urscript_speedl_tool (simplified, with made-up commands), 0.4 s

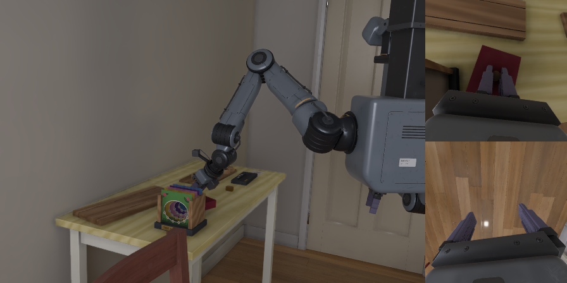R 772 632 1836, -14 99 3, 20 0 98, 94. L -51 467 1445, -50 76 41, 64 0 77, 19. Base. Camera 1338, 1 19 98, 100 -4 0

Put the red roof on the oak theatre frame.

right: speedl(in_tool([0.000, 0.000, 0.000, 0.00, 0.00, 0.00]), a=5)
right: rq_move(0)
left: speedl(in_tool([0.124, -0.047, -0.181, 0.23, -0.01, -0.28]), a=5)
left: rq_move(255)
set_base([0.000, 0.000, 0.000])
